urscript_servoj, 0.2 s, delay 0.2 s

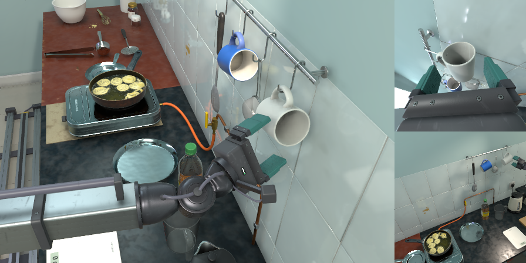R joints 6 133 133 -61 29 -49, 879 -7 592, 91 34 24, 34 -30 -89, 90. Torso joints 879. Base. Camera 573 -504 1084, 24 73 -64, 96 -29 2
servoj([0.1036, 0.133, 0.133, -1.0710, 0.5134, -0.8588])
rq_move(11)
set_torso([0.879])
set_base([0.000, 0.000, 0.0000])

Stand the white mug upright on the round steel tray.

servoj([0.0798, 0.151, 0.151, -0.9163, 0.5287, -0.9914])
set_torso([0.877])
